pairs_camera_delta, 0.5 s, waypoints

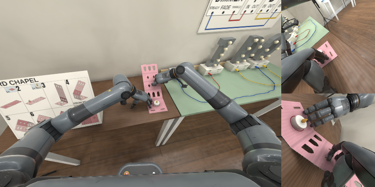R 125 -72 694, -13 18 97, -98 10 -15, 15, tips 17 24 108, 26 67 110, 6 44 67, -13 41 59. L 3 81 608, -5 66 75, -99 9 -14, 96, tips 17 13 122, 29 -106 123, 6 -106 125, -18 -107 121. Base. Camera 1332, 0 -66 -75

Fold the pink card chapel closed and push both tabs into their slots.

R: position x=+4 y=+3 z=-41 rotation rx=+21.5 ry=-3.4 rz=+1.7 grip=-15 thumb thumb_x=+2 thumb_y=+16 thumb_z=-6 index index_x=-1 index_y=-16 index_z=-9 middle middle_x=+0 middle_y=+1 middle_z=-3 ring ring_x=+0 ring_y=+1 ring_z=-2 | L: position x=-1 y=+7 z=+8 rotation rx=-1.1 ry=-1.9 rz=+1.4 thumb thumb_x=+0 thumb_y=+0 thumb_z=+0 middle middle_x=+0 middle_y=-5 middle_z=+0 | base forward=+0 left=+0 turn_left=+0.0
